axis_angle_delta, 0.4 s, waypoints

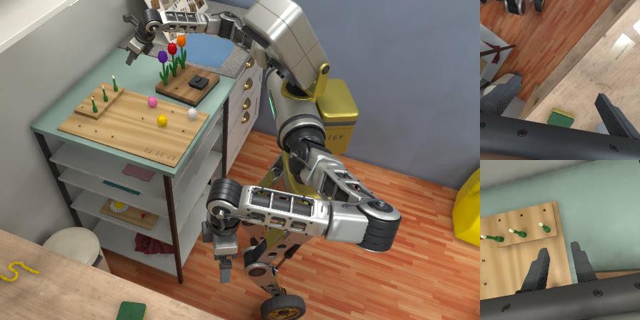R 560 -449 171, 45 -22 -86, -44 -90 0, 33. L 291 431 234, 0 0 -100, 0 100 0, 110. Base. Camera 342 889 1056, -11 -67 -74, -99 11 5

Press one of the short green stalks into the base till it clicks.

right position: 5.7 1.2 -5.6; rotation: -0.11 -0.17 0.98 3.6; gripper: 3.1
left position: 0.0 0.0 0.0
base: 0.0 0.0 0.0
